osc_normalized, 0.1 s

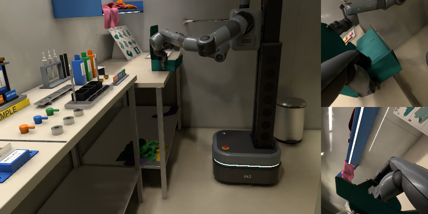R 627 -158 975, 2 98 21, 100 -3 5, 0, tips 17 37 123, 24 50 125, 6 50 124, -13 49 121. L 556 108 825, 0 -6 -100, 3 100 -6, 18, tips 17 -36 122, 26 -69 124, 6 -71 124, -15 -72 121. Base. Camera 264 1885 1187, 17 -93 -33, -99 -16 -5

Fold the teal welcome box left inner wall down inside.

[0.000, 0.000, 0.000, 0.000, 0.000, 0.000, 1.00, 0.000, 0.000, 0.000, 0.000, 0.000, 0.000, 0.000, 0.000, 0.000, 0.000, 0.000, 0.000, 0.000, 0.000, 0.000, 0.000, 0.000, 0.000, 0.97, 0.000, -0.008, -0.001, -0.001, 0.006, 0.004, 0.000, 0.000, 0.000, 0.000, 0.010, -0.006, 0.000, 0.000, 0.000]
